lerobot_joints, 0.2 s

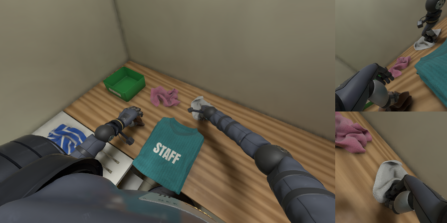R joints 51 5 -82 46 23 -41 59, 644 -21 17, 1 0 -100, 99 11 1, 2, tips 15 33 125, 21 50 125, 4 50 125, -12 47 122, -28 49 109. L joints -30 30 5 120 19 -28 7, 424 311 133, 42 0 -91, -90 16 -42, 35, tips 15 -22 124, 21 -72 126, 4 -72 125, -12 -72 122, -27 -75 109. Torso joints 847. Base. Head 20 54. Camera 117 25 749, 55 20 -81, 34 -94 0
{"right_j1.pos": 51.1, "right_j2.pos": 4.9, "right_j3.pos": -81.6, "right_j4.pos": 45.6, "right_j5.pos": 23.3, "right_j6.pos": -41.1, "right_j7.pos": 59.3, "right_grip.pos": 2, "right_thumb_x.pos": 15.0, "right_thumb_y.pos": 33.0, "right_thumb_z.pos": 125.5, "right_index_x.pos": 20.9, "right_index_y.pos": 50.0, "right_index_z.pos": 125.4, "right_middle_x.pos": 3.9, "right_middle_y.pos": 49.9, "right_middle_z.pos": 125.5, "right_ring_x.pos": -12.3, "right_ring_y.pos": 46.6, "right_ring_z.pos": 122.0, "right_little_x.pos": -27.6, "right_little_y.pos": 48.7, "right_little_z.pos": 109.2, "left_j1.pos": -29.8, "left_j2.pos": 30.5, "left_j3.pos": 4.6, "left_j4.pos": 120.2, "left_j5.pos": 18.8, "left_j6.pos": -27.5, "left_j7.pos": 6.7, "left_grip.pos": 37, "left_thumb_x.pos": 14.9, "left_thumb_y.pos": -21.8, "left_thumb_z.pos": 124.2, "left_index_x.pos": 20.9, "left_index_y.pos": -72.2, "left_index_z.pos": 125.6, "left_middle_x.pos": 3.8, "left_middle_y.pos": -71.6, "left_middle_z.pos": 125.0, "left_ring_x.pos": -12.4, "left_ring_y.pos": -72.2, "left_ring_z.pos": 121.7, "left_little_x.pos": -27.5, "left_little_y.pos": -74.8, "left_little_z.pos": 108.8, "t1.pos": 847.2, "forward.pos": 0.0, "left.pos": 0.0, "turn_left.pos": 0.0, "pan.pos": 20.2, "tilt.pos": 54.5}

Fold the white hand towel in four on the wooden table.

{"right_j1.pos": 50.8, "right_j2.pos": 4.5, "right_j3.pos": -81.8, "right_j4.pos": 44.5, "right_j5.pos": 23.7, "right_j6.pos": -40.6, "right_j7.pos": 58.9, "right_grip.pos": 0, "right_thumb_x.pos": 21.0, "right_thumb_y.pos": 79.0, "right_thumb_z.pos": 101.5, "right_index_x.pos": 18.9, "right_index_y.pos": 29.0, "right_index_z.pos": 114.4, "right_middle_x.pos": 4.9, "right_middle_y.pos": 38.9, "right_middle_z.pos": 119.5, "right_ring_x.pos": -12.3, "right_ring_y.pos": 46.5, "right_ring_z.pos": 122.0, "right_little_x.pos": -28.0, "right_little_y.pos": 49.1, "right_little_z.pos": 109.1, "left_j1.pos": -29.6, "left_j2.pos": 30.5, "left_j3.pos": 4.5, "left_j4.pos": 120.1, "left_j5.pos": 18.9, "left_j6.pos": -27.7, "left_j7.pos": 6.7, "left_grip.pos": 37, "left_thumb_x.pos": 14.7, "left_thumb_y.pos": -21.9, "left_thumb_z.pos": 124.2, "left_index_x.pos": 21.3, "left_index_y.pos": -72.5, "left_index_z.pos": 124.8, "left_middle_x.pos": 3.9, "left_middle_y.pos": -71.5, "left_middle_z.pos": 125.0, "left_ring_x.pos": -12.4, "left_ring_y.pos": -71.9, "left_ring_z.pos": 121.7, "left_little_x.pos": -27.4, "left_little_y.pos": -74.8, "left_little_z.pos": 108.7, "t1.pos": 846.9, "forward.pos": 0.0, "left.pos": 0.0, "turn_left.pos": 0.0, "pan.pos": 20.2, "tilt.pos": 54.5}
